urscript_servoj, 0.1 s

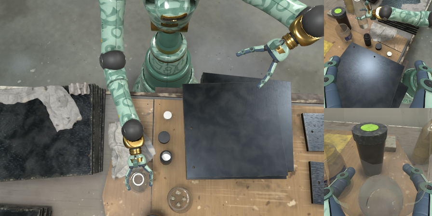R joints 41 7 -29 63 -4 -25 114, 619 -67 154, 94 18 -30, 21 -98 6, 57, tips 0 -33 97, 0 35 98. L joints 35 63 9 124 -72 89 -105, 329 209 398, 38 -68 -63, -88 -47 -3, 83, tips 0 50 96, 0 -49 97. Torso joints 449. Camera 625 4 978, -30 -2 -95, -5 100 0
servoj([0.7206, 0.1177, -0.5139, 1.1013, -0.0651, -0.4442, 1.9917]) # right
rq_move(82) # right
set_thumb([0.000, -0.033, 0.097]) # right
set_index([0.000, 0.035, 0.098]) # right
servoj([0.6106, 1.1019, 0.1590, 2.1592, -1.2516, 1.5584, -1.8350]) # left
rq_move(0) # left
set_thumb([0.000, 0.050, 0.096]) # left
set_index([0.000, -0.049, 0.097]) # left
set_torso([0.449])

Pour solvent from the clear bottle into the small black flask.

servoj([0.7438, 0.1966, -0.6190, 1.1439, 0.0184, -0.4389, 1.8985]) # right
rq_move(126) # right
set_thumb([0.000, -0.022, 0.097]) # right
set_index([0.000, 0.019, 0.099]) # right
servoj([0.6095, 1.1017, 0.1597, 2.1588, -1.2518, 1.5585, -1.8356]) # left
